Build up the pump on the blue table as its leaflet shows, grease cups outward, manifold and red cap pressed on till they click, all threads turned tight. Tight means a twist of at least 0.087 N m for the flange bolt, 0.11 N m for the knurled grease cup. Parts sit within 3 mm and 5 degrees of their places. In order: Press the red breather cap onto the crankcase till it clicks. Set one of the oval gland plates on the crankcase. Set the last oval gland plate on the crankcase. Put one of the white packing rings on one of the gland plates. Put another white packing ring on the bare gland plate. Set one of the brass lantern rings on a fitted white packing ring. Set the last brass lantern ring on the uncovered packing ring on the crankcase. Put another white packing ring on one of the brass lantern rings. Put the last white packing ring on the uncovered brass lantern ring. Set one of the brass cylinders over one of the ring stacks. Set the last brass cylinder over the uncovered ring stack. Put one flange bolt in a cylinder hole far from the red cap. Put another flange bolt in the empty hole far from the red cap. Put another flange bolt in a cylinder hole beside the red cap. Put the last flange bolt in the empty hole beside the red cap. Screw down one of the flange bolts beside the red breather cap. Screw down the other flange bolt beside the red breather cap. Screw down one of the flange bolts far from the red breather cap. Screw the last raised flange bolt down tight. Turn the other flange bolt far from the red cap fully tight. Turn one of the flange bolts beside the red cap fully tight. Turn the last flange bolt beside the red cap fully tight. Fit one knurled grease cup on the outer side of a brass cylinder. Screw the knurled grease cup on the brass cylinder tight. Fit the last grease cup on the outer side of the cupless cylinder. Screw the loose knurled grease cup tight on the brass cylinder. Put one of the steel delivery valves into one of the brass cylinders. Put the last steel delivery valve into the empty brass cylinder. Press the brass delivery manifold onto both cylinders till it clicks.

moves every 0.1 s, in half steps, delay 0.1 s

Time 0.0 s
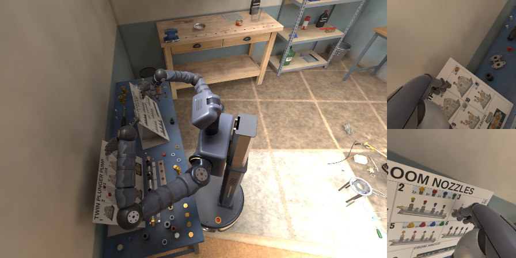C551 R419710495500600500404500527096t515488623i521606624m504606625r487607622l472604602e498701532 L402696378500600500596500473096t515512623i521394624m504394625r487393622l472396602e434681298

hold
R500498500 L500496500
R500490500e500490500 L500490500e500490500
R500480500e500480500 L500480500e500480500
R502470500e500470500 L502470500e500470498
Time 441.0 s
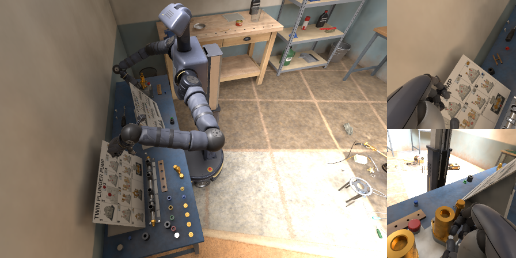C551 R380741567536590526565496424001t517533607i519555608m507543574r490540566l478539559e411677602 L415676364500600500596500471023t517479606i516427608m506456574r490460566l479461560e513650360

Rt503522486i505482485r500500497
Rt502519489i504483488m500500497r500500497l501501497
Ri504482487m500500497r500500497
Rt503521486i505480484m500500497r500500497l500500498
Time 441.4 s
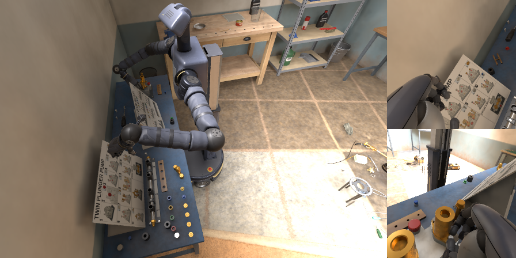C551 R380741568536590526565496424000t518535606i519556608m507543571r490540563l479540557e411677602 L415676364500600500596500471023t517479606i516427608m506456574r490460566l479461560e513650360

Rt503523484i505478482m500500497r500500497l500500498
Rm500500497r500500497l500500498
R498502500500502500500t503521486i505480484m500500497l500501498
R496504499500508500500t503523484i505478482m500500497r500501497l500501498
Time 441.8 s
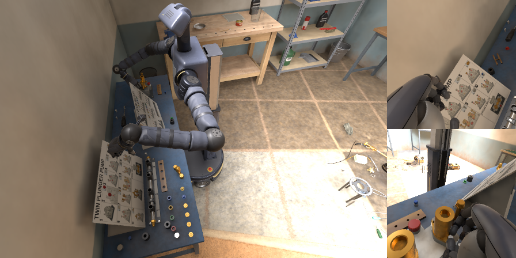C551 R380741568536590526565496424000t518535606i519556608m507544567r490540559l479540554e411677602 L415676364500600500596500471023t517479606i516427608m506456574r490460566l479461560e513650360

R496506499500514500500m500500497l500501498
R494506499498516500500m500501498l500501498
R494506499500516500500m500501498r499501499
R494506499500518500500
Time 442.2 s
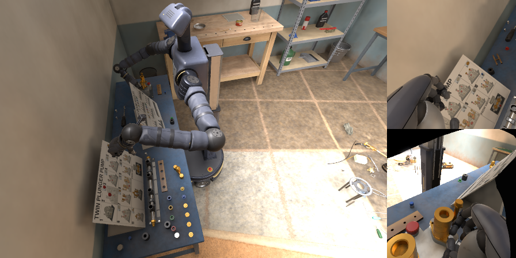C551 R380741568539590522557496418000t517536606i519556608m507544563r490541557l478542551e413678603 L416676364500600500596500471023t517479606i516427608m506456574r490460566l479461560e513650360

R494506499500518500500
R494506499500516500500r500502499
R494506499500516500500
R494506499500518500500
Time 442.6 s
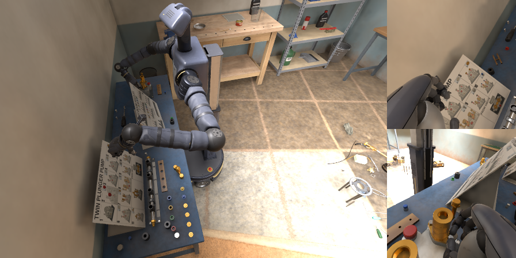C551 R380741568541589517547495412000t517536606i519556608m507545563r490543556l478542551e414677605 L416676364500600500596500471023t517479606i516427608m506456574r490460566l479461560e513650360

R494506499500518500500
R494506499498518502500
R494506499500518502500
R494506499500518500500
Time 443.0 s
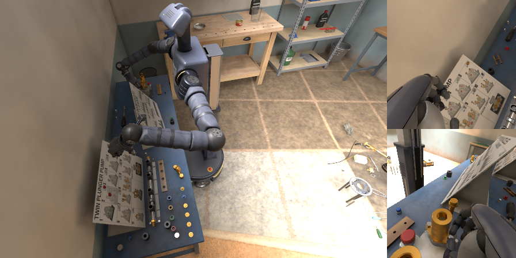C551 R380741568542590512537496407000t517536606i519556608m507545563r490543556l478542551e417677608 L416676364500600500596500471023t517479606i516427608m506456574r490460566l479461560e513650360

R494506499500518500500
R494506499500518500500
R494506499500516500500
R494506499500516500500
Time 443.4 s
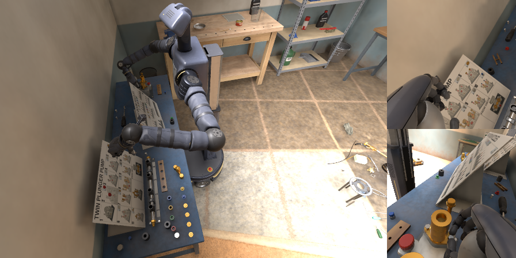C551 R380741568544590508526495404000t516536606i519556609m507545563r490543556l478542551e419676610 L416676364500600500596500471023t517479606i516427608m506456574r490460566l479461560e513650360

R492506500500516500500
R494506499500514502500
R494506499500510502500
hold
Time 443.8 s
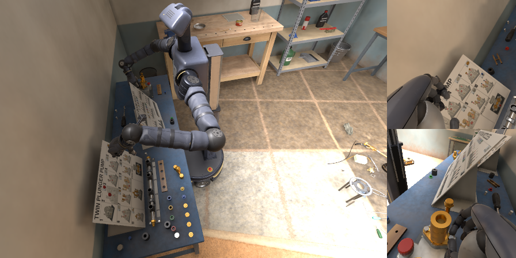C551 R380741568544590504518496402000t515536606i519556609m507545563r490543556l478542551e421676612 L416676364500600500596500471023t517479606i516427608m506456574r490460566l479461560e513650360

hold
R496506499500498500500t503512493i502487491
R498504498500494500500t501500500i500499500
R498502498500492500500t500498500i500501500
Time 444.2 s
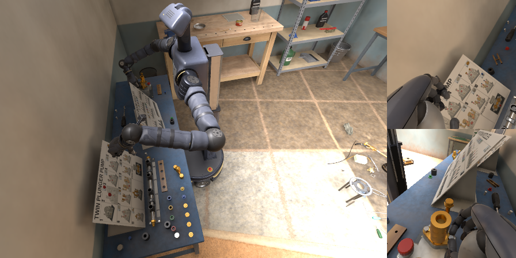C551 R380741568544590505520496402000t516535606i520556609m507545563r490543556l478542551e421676611 L416676364500600500596500471023t517479606i516427608m506456574r490460566l479461560e513650360

R498502498500492500500t499497500i499503500
R500502500500490500500t499496500i499505500
R502498500500486500500t500498500
R502496500500478500500t501499500i500504499m500499503r500498502l500499502
